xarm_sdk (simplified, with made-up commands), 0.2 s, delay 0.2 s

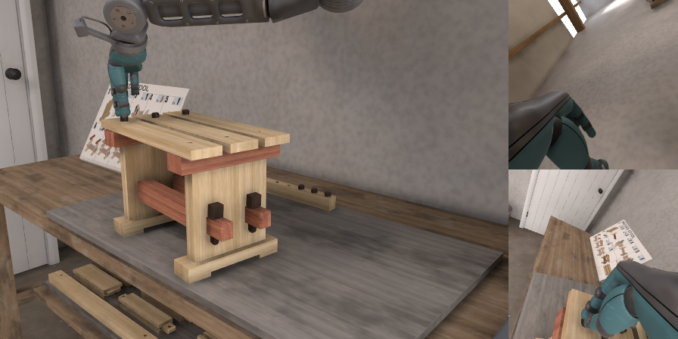R 89 91 277, 3 0 -100, 95 31 3, 0, tips 15 41 124, 23 47 124, 7 47 123, -11 43 56. L 391 -264 987, 69 -72 0, 64 61 -47, 22, tips 16 -21 124, 15 -72 125, 7 -43 74, -10 -40 66. Base. Camera -875 -135 422, 96 -4 -27, -4 -100 0
right.set_servo_cartesian([88.8, 90.5, 276.9, 178.4, 0.5, 107.8])
right.set_gripper_position(0)
right.move_thumb(14.6, 40.5, 124.1)
right.move_index(23.2, 46.6, 124.5)
right.move_middle(6.7, 46.9, 123.5)
right.move_ring(-10.7, 42.8, 55.7)
left.set_servo_cartesian([391.1, -263.9, 986.9, -89.4, 61.9, -135.9])
left.set_gripper_position(193)
left.move_thumb(15.6, -21.0, 124.4)
left.move_index(14.9, -72.4, 125.5)
left.move_middle(6.6, -43.3, 74.2)
left.move_ring(-9.8, -40.4, 66.1)
base.move(0.0, 0.0, 0.0)

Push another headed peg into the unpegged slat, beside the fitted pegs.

right.set_servo_cartesian([96.1, 77.3, 303.6, 178.5, 0.6, 105.8])
right.set_gripper_position(3)
right.move_thumb(15.8, 47.6, 121.1)
right.move_index(23.2, 47.7, 124.5)
right.move_middle(5.9, 48.5, 123.1)
right.move_ring(-9.8, 41.8, 57.7)
left.set_servo_cartesian([391.2, -264.0, 987.0, -89.4, 61.9, -135.9])
